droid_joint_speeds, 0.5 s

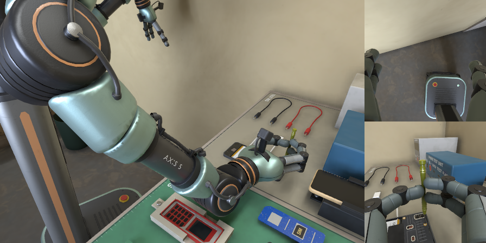R joints -36 40 74 26 49 105, 371 -507 79, 100 5 -1, 5 -100 2, 0, tips 0 -10 130, 12 6 131, -12 6 131. L joints -4 2 129 1 -103 91, 439 242 161, 37 0 -93, 0 -100 0, 126, tips 0 75 145, 12 -74 147, -12 -74 147. Torso joints 794. Base. Camera -75 -741 398, 47 72 -51, 84 -55 0

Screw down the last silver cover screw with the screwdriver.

[-0.01, -0.34, 0.39, 1.13, -0.17, -1.26, 1.00, 0.000, 0.000, 0.000, 0.000, 0.000, 0.000, 0.000, 0.000, 0.000, 0.00, 0.00, 0.00, 0.00, 0.00, 0.00, 0.00, 0.000, 0.000, 0.000, 0.000, 0.000, 0.000, 0.000, 0.000, 0.000, 0.000, 0.000, 0.000, 0.000]
